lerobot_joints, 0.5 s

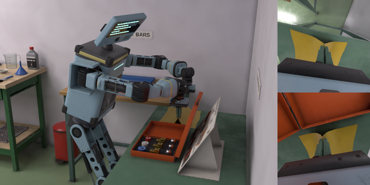R joints 99 9 -89 73 83 -84 -26, 533 -6 945, 2 5 -100, -100 1 -2, 3. L joints 93 45 -81 88 82 -86 -49, 535 270 945, 2 -6 -100, 100 -2 2, 3. Torso joints 478. Base. Camera 867 -1911 1739, -28 91 -32, 95 30 0
{"right_j1.pos": 98.6, "right_j2.pos": 9.5, "right_j3.pos": -89.4, "right_j4.pos": 72.5, "right_j5.pos": 83.2, "right_j6.pos": -83.9, "right_j7.pos": -26.4, "right_grip.pos": 2, "left_j1.pos": 93.1, "left_j2.pos": 45.2, "left_j3.pos": -81.0, "left_j4.pos": 88.2, "left_j5.pos": 82.1, "left_j6.pos": -85.9, "left_j7.pos": -48.6, "left_grip.pos": 2, "t1.pos": 478.0, "forward.pos": 0.0, "left.pos": 0.0, "turn_left.pos": 0.0}

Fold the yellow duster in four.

{"right_j1.pos": 106.4, "right_j2.pos": 9.5, "right_j3.pos": -87.9, "right_j4.pos": 73.1, "right_j5.pos": 81.6, "right_j6.pos": -85.1, "right_j7.pos": -26.9, "right_grip.pos": 3, "left_j1.pos": 100.1, "left_j2.pos": 46.2, "left_j3.pos": -78.5, "left_j4.pos": 90.7, "left_j5.pos": 80.9, "left_j6.pos": -87.4, "left_j7.pos": -46.7, "left_grip.pos": 4, "t1.pos": 479.0, "forward.pos": -0.1, "left.pos": -0.1, "turn_left.pos": 0.0}
